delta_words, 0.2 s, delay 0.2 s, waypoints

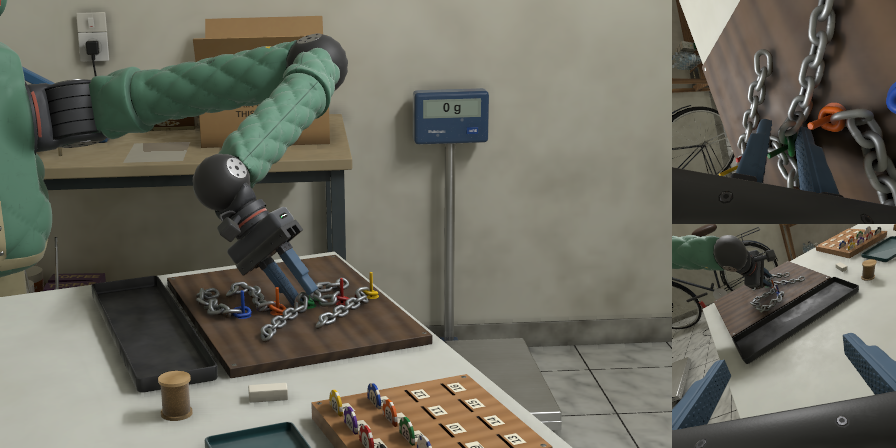R -593 430 1588, 92 39 -6, -9 7 -99, 110. L -66 589 1601, 57 76 -31, -67 65 36, 25. Camera 617, -1 29 96, 100 2 0

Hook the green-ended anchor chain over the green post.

R right 1 tipaway 0 L left 2 up 4 away 1 ccw 1 close 1
